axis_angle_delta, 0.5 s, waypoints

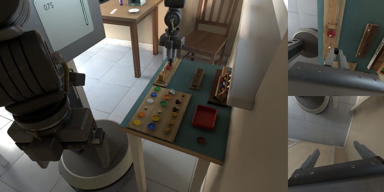R 480 -369 273, 0 0 -100, 88 47 0, 110. L 403 327 102, 0 -1 -100, 100 -2 0, 14. Camera 696 -455 588, -39 64 -66, 88 48 -5

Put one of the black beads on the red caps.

right position: -0.1 0.0 0.0
left position: -2.7 3.6 -1.3; rotation: 0.09 0.02 1.00 5.5; gripper: 0.0
